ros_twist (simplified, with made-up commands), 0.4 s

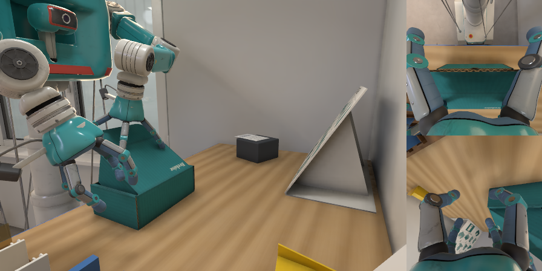R 510 -185 894, 33 35 -88, -45 88 18, 70, tips 0 -42 123, 42 0 123, 0 41 123, -42 0 123. L 367 -19 916, -30 1 -95, -65 73 21, 126, tips 0 94 108, 93 0 110, 0 -95 109, -96 0 108. Base. Camera 829 -439 1057, -48 86 -20, 88 48 -2

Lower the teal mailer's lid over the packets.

right_twist: {linear: {x: 0.143, y: 0.121, z: -0.064}, angular: {x: -0.23, y: -0.19, z: 0.68}}
right_gripper: {position: 0.070}
right_thumb: {thumb_x: 0.000, thumb_y: 0.000, thumb_z: 0.000}
right_index: {index_x: 0.000, index_y: 0.000, index_z: 0.000}
right_middle: {middle_x: 0.000, middle_y: 0.000, middle_z: 0.000}
right_ring: {ring_x: 0.000, ring_y: 0.000, ring_z: 0.000}
left_twist: {linear: {x: 0.011, y: 0.002, z: -0.032}, angular: {x: 0.00, y: 0.00, z: 0.00}}
left_gripper: {position: 0.126}
left_thumb: {thumb_x: 0.000, thumb_y: 0.000, thumb_z: 0.000}
left_index: {index_x: 0.003, index_y: 0.000, index_z: -0.001}
left_middle: {middle_x: 0.000, middle_y: -0.002, middle_z: -0.003}
left_ring: {ring_x: 0.000, ring_y: 0.000, ring_z: 0.000}
cmd_vel: {linear: {x: 0.000, y: 0.000}, angular: {z: 0.000}}
